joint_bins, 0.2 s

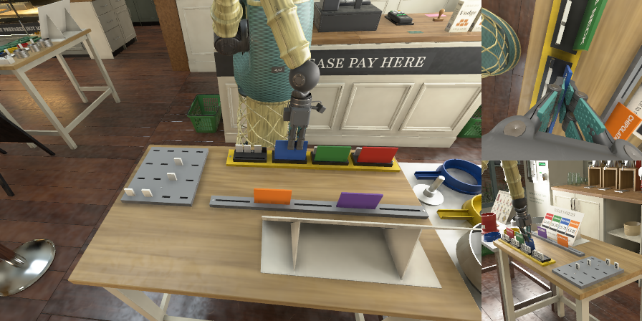R joints 146 -3 27 118 -37 -29 152, 630 5 890, 13 -3 -99, 99 -11 13, 4. Torso joints 544. Base. Camera 1239 -171 1408, -72 -2 -69, 2 100 -6

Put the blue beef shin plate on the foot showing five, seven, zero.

121 137 131 121 134 115 121 0 128 128 128 128
